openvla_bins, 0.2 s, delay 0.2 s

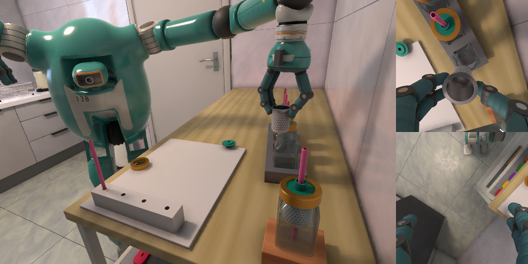R -502 -110 467, 8 92 38, 96 -17 20, 126, tips 0 -75 146, 12 74 147, -12 74 147. L 196 -53 495, 5 91 41, 62 30 -73, 32, tips 0 24 145, 12 -25 147, -12 -25 147. Base. Camera 337, -8 -92 -38

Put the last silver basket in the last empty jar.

128 128 128 128 128 128 255 128 128 128 128 128 128 128 128 128 129 129 129 128 128 128 35 128 128 128 128 128 128 128 128 128 128 128 128
